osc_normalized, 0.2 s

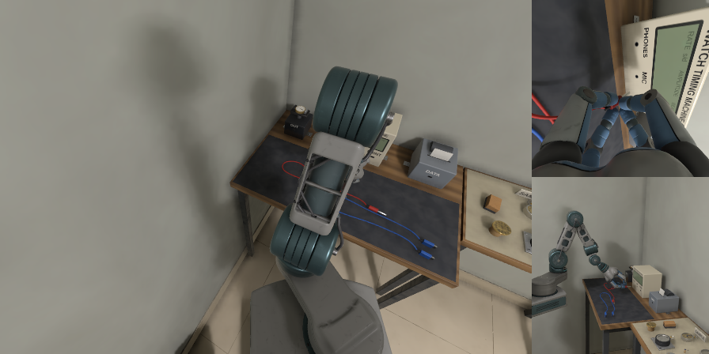R 559 -162 872, 60 -47 -65, -7 -84 54, 10, tips 0 -19 156, 10 0 154, 0 11 154, -18 0 157. Base. Camera 15 161 1513, 61 -2 -79, -3 -100 0

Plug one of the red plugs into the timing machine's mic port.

[0.068, 0.001, -0.032, -0.030, -0.036, 0.085, 1.00, 0.000, 0.017, -0.011, -0.009, 0.000, -0.008, 0.000, -0.019, -0.013, 0.018, 0.000, -0.016, 0.000, 0.000, 0.000]
